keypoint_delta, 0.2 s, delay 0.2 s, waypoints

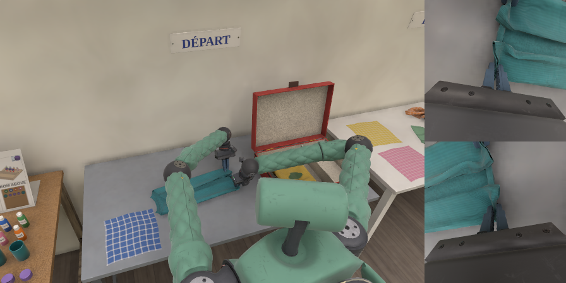R 154 1174 1108, -23 92 32, 90 7 43, 7. L 97 1174 1230, 9 92 -37, -91 -7 -41, 7. Base. Camera 1192, 1 62 78, 100 -1 0

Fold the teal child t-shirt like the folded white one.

R498504500504500499495499496 L497504496496500500505500503 B500501500
